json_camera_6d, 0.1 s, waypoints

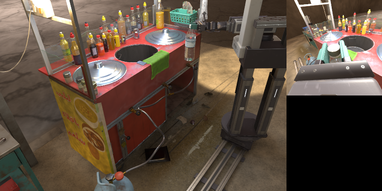R 399 -575 1816, -100 1 -10, -9 -57 82, 30. Base. Camera 1680, -7 -81 -58
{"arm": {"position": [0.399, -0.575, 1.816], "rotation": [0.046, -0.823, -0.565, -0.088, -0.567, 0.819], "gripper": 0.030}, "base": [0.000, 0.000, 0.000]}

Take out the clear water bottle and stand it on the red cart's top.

{"arm": {"position": [0.396, -0.603, 1.795], "rotation": [0.028, -0.820, -0.571, -0.081, -0.572, 0.817], "gripper": 0.000}, "base": [0.000, 0.000, 0.000]}
